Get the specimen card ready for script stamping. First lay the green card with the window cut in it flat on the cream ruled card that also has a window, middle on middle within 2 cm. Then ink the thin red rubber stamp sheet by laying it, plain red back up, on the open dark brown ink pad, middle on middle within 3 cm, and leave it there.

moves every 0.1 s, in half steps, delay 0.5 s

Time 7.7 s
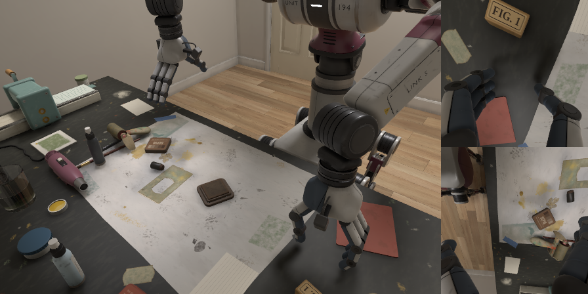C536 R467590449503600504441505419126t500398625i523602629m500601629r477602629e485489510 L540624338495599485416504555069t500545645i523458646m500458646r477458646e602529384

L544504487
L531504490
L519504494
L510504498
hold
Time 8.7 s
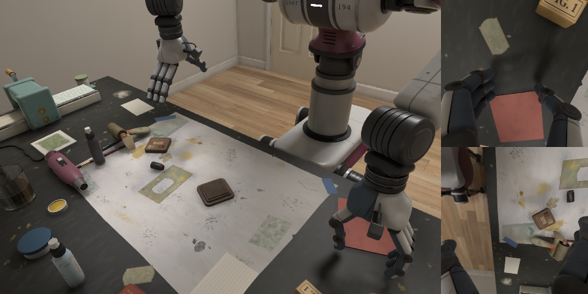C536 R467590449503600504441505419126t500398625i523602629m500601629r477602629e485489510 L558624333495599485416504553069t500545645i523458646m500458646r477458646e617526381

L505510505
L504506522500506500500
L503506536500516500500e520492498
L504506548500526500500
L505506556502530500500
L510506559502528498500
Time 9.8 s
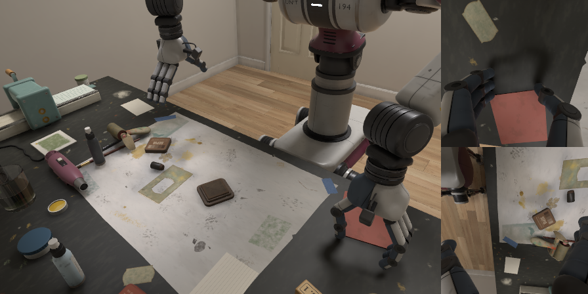C536 R467590449503600504441506419126t500398625i523602629m500601629r477602629e485489510 L560626341493599486425504566069t500544645i523458646m500458646r477456646e622524381

L517506525
L511506516502500500500r500503500
L508506509t500500501
hold
L503506504r500503500
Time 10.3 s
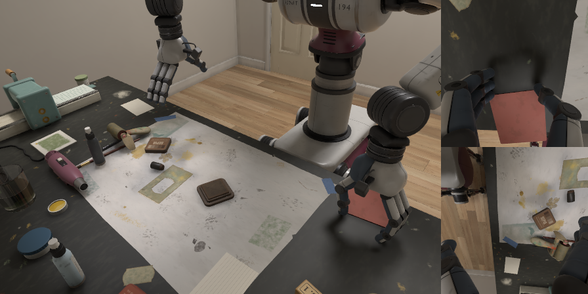C536 R467590449503600504441506419126t500398625i523602629m500601629r477602629e485489510 L566626354491599486432505574069t500544645i523458646m500458646r477456647e630519382

L503506504502500500500
Lt500501500
hold
L500506500t500505500i500496500m500496500r500499500
L497502495t500515500i500487500m500487500r500489501
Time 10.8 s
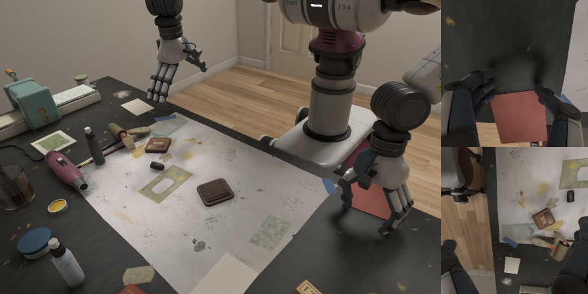C536 R467590449503600504441505419126t500398625i523602629m500601629r477602629e485489510 L568626357492599486433505574069t500544645i523458646m500458646r477457647e632517383

L494494493t500527499i500480500m500480500r500482500
L503482505500498500500t500534496i500478500m500478500r500468498
L518470529504494497500t500518499i500483500m500483500r500478499
L540472557509484492500r500489499e533476510
L554484577514474489500t500499501r500500501e539478511
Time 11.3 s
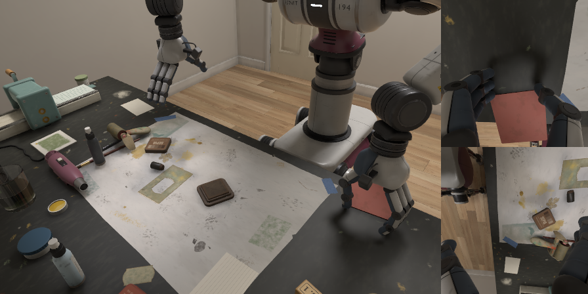C536 R467590449503600504441505419126t500398625i523602629m500601629r477602629e485489510 L569626357492599487433504574071t500545645i523456647m500456647r477457646e632517383

L560500584514472489500t500498501r500503501e535484509
L559512582512476489500e528490507
L545528562509486492500r500501500e512506500
L526538536
L511534516
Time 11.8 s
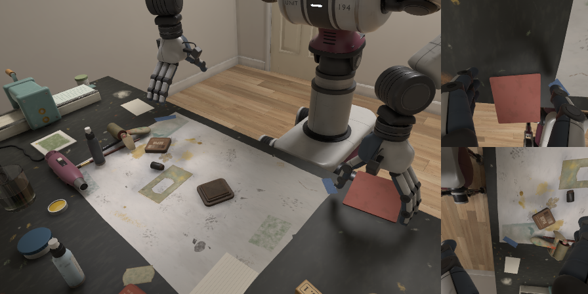C536 R467590449503600504441505419126t500398625i523602629m500601629r477602629e485489510 L574620365496599490427504568125t500573644i523431647m500431647r477428646e636513384

L503524505
L500516500
L500510498
L500504500
hold
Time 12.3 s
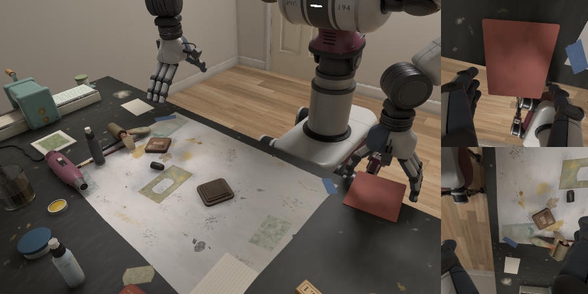C536 R467590449503600504441505419126t500398625i523602629m500601629r477602629e485489510 L585626381503600498418504557124t500571645i523430647m500430647r477431647e641513385

hold
hold
Lt500496500i500504500m500504500r500504500
Lt500488500i500511500m500511500r500511500
Li500511500m500511500r500511500
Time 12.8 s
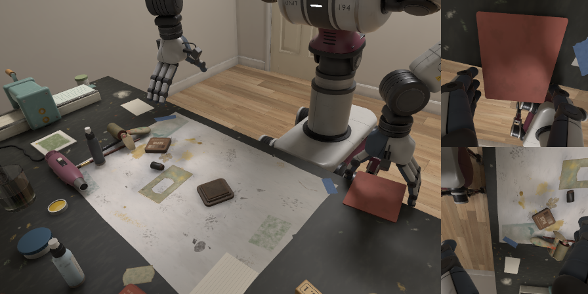C536 R467590449503600504441505419126t500398625i523602629m500601629r477602629e485489510 L586629382503600498418504557124t500571645i523430647m500430647r477431647e640514384

Lt500490500i500510500m500510500r500509500
Lt500501501i500498500m500498500r500499500
Lt500497502i500499501m500499501r500500501
Lt500491503i500501501m500501501r500502501
Li500504501m500504501
L500500500t500489501i500506500m500506500r500506500
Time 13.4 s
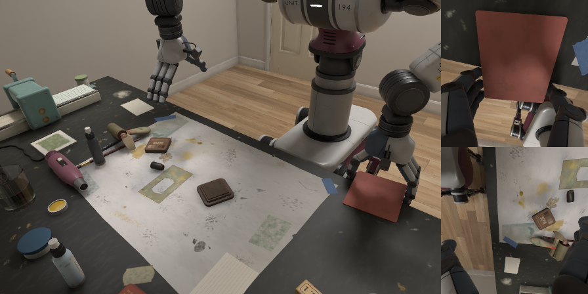C536 R467590449503600504441505419126t500398625i523602629m500601629r477602629e485489510 L586629382503600498418504557107t500563645i523439647m500439647r477439647e639514384

L500492500i500507500m500507500r500507500
L500484500
L494470499
L482458502i500505501m500505501
L448454504
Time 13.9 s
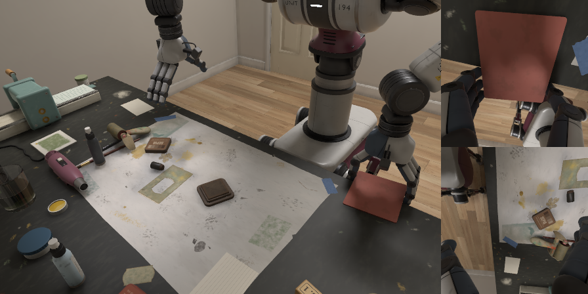C536 R467590449503600504441505419126t500398625i523602629m500601629r477602629e485489510 L586629382503600498418504557105t500562646i523439647m500439647r477439647e640514384

L418458506500502500500e443484501
L402470508500504500500
L400480510500506500500
L396486511500508500500
L394490509500508502500e416510507
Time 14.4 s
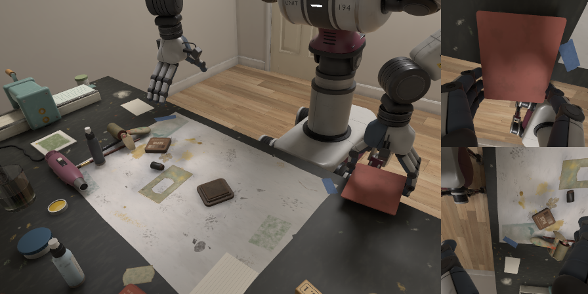C536 R467590449503600504441505419126t500398625i523602629m500601629r477602629e485489510 L583622382503600498418504557104t500562646i523440647m500440647r477441647e640511386

L396492509500508502500e416520509
L398494508500508502500e417518515
L394494509500506502500e416522519
L396496511500506500500e418530521
L396498509498508502500
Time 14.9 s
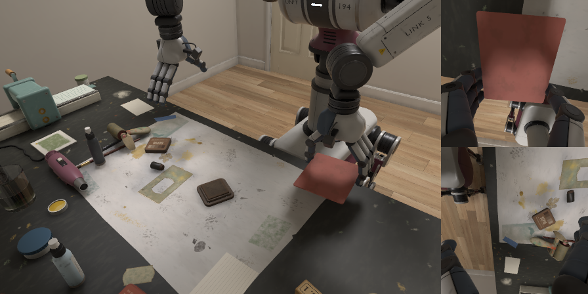C536 R467590449503600504441505419126t500398625i523602629m500601629r477602629e485489510 L556615384504600498421504561104t500562646i523440647m500440647r477440646e619508387

L396498509498508502500
L396500509498508502500
L398502508500506502500
L412504508500504500500e431552541
L428504506
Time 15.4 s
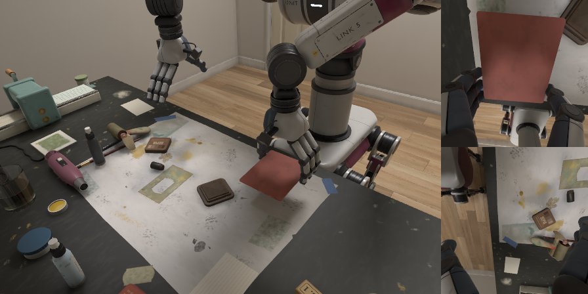C536 R467590449503600504441505419126t500398625i523602629m500601629r477602629e485489510 L527614387504600498425504566104t500562646i523440647m500440647r477440646e596514391

L448506504
L465508501
L484506499498500502500
hold
hold
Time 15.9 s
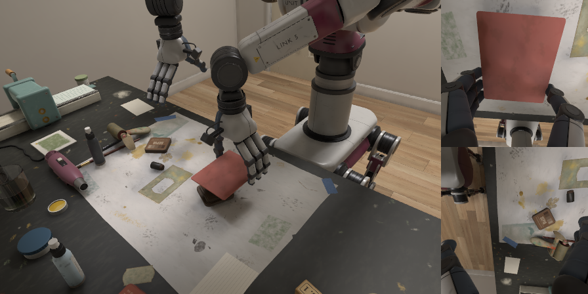C536 R467590449503600504441505419126t500398625i523602629m500601629r477602629e485489510 L501614389504600499429504571104t500562646i523440647m500440647r477440646e574526401

L500500500
L500502500
L500514500
L500526500
L500534500
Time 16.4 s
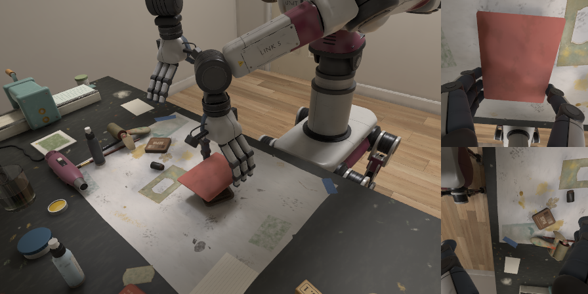C536 R467590449503600504441505419126t500398625i523602629m500601629r477602629e485489510 L494615390503600498429503571104t500562646i523440647m500440647r477440646e566532407

L500534500
L500528500
L500520500
L500512498
L500508500
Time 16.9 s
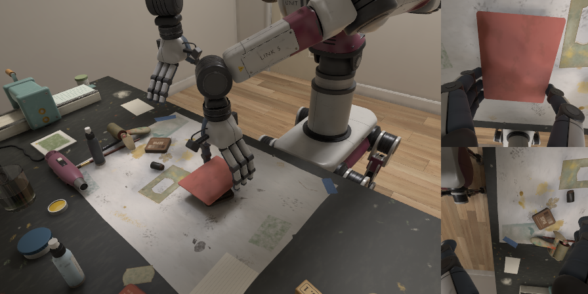C536 R467590449503600504441505419126t500398625i523602629m500601629r477602629e485489510 L494618390503600498429503571104t500562646i523440647m500440647r477440646e566534407

hold
hold
hold
L500502500t500495501i500503501m500503501r500503501
Lt500499500i500500501m500500501r500500501
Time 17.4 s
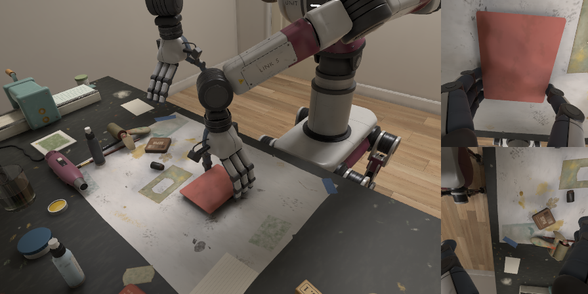C536 R467590449503600504441505419126t500398625i523602629m500601629r477602629e485489510 L494625390503600498429503571104t500562646i523440647m500440647r477440646e565538408

Lt500502500i500498500m500498500r500499500
L500498500t500503500i500497500m500497500r500498500
L500490500t500504500i500496500m500496500r500496500
L502478500t500508500i500492500m500492500r500491500
L506458501
L513442504m500495500e521456483
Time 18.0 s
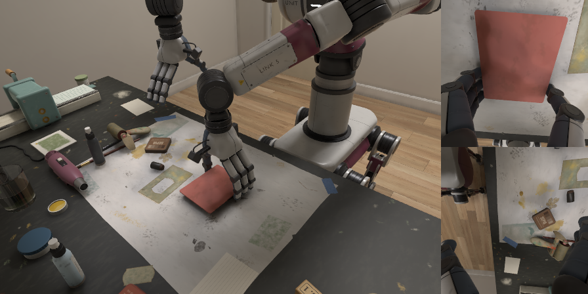C536 R467590449503600504441505419126t500398625i523602629m500601629r477602629e485489510 L494625390503600498429503571106t500562646i523439647m500439647r477439647e565538408

L524428507i500498500e534440477
L537422511e542428475
L548422515e553422477
L554428516e555428479
L552442516e552440483
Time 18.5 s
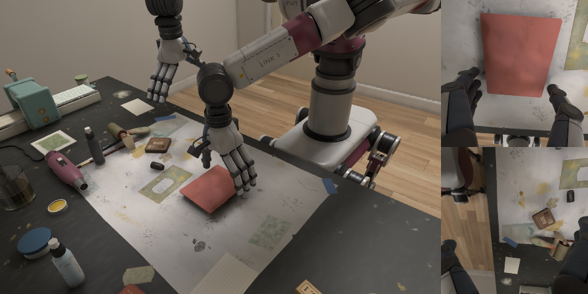C536 R467590449503600504441505419126t500398625i523602629m500601629r477602629e485489510 L495620390502600498429503571121t500570645i523431647m500431647r477431647e566534407

L546456513e544456487
L535468509
L524480507
L513492505
hold
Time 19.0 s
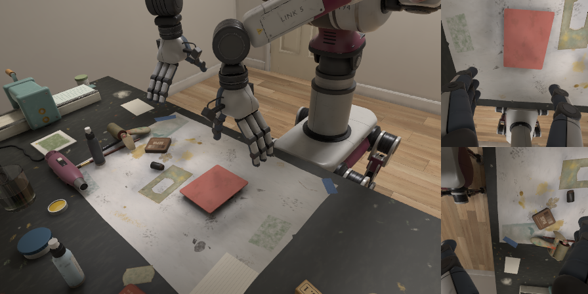C536 R467590449503600504441505419126t500398625i523602629m500601629r477602629e485489510 L504602392502600497429503571125t500572645i523429647m500429647r477429647e579515401

hold
hold
hold
hold
hold
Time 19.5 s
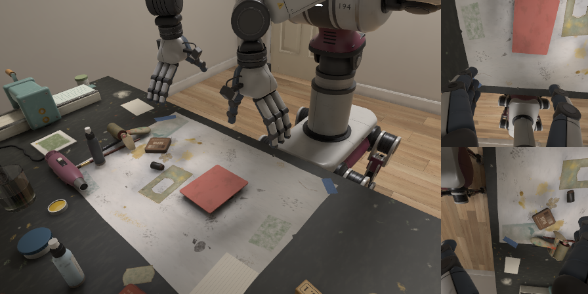C536 R467590449503600504441505419126t500398625i523602629m500601629r477602629e485489510 L514593395502600498429503571126t500572645i523429647m500429647r477429647e587507399

hold
hold
hold
hold
hold
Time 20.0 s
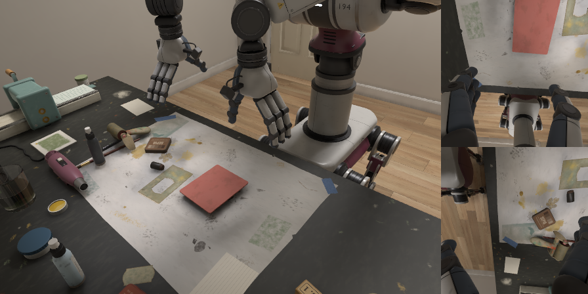C536 R467590449503600504441505419126t500398625i523602629m500601629r477602629e485489510 L514593395503600498429503571126t500572645i523429647m500429647r477429647e587507399

hold
hold
hold
hold
hold
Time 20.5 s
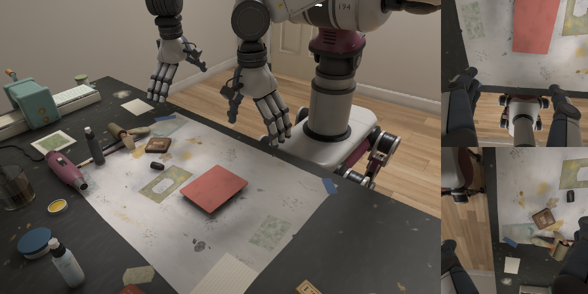C536 R467590449503600504441505419126t500398625i523602629m500601629r477602629e485489510 L514593395503600498429503571126t500572645i523429647m500429647r477429647e587507399

done
